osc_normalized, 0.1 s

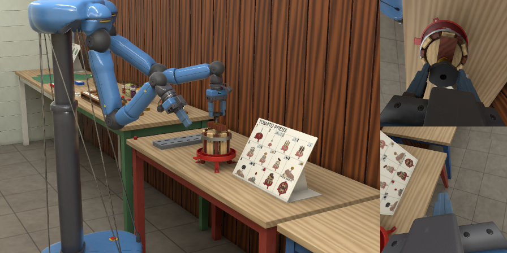R 460 -514 1093, 53 -41 -75, -61 -79 0, 0. L 631 -79 1031, 1 0 -100, 91 43 0, 57. Base. Camera 317 -2834 1673, 6 97 -25, 100 -7 0

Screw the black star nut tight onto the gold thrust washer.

[0.000, 0.000, 0.000, 0.000, 0.000, 0.000, 1.00, -0.002, 0.000, -0.014, 0.000, 0.000, 0.000, 0.00, 0.000, 0.000, 0.000]
